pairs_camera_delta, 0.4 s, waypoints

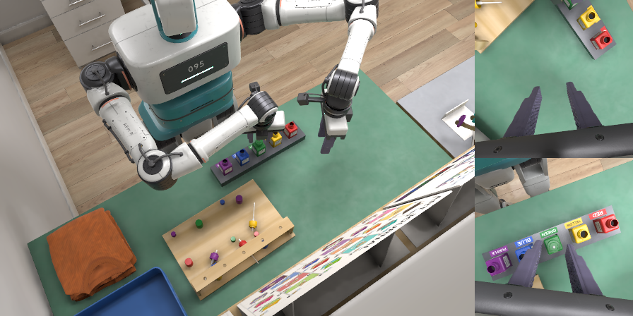R 69 -63 1229, 2 25 97, 100 -7 -1, 42. L 250 -47 1131, 3 47 88, -3 -88 47, 45. Base. Camera 1178, -3 -47 -88

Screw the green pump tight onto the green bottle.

R: position x=-1 y=+0 z=+6 rotation rx=-8.7 ry=-16.1 rz=-48.5 | L: position x=+0 y=+0 z=+0 | base forward=+0 left=+0 turn_left=+0.0
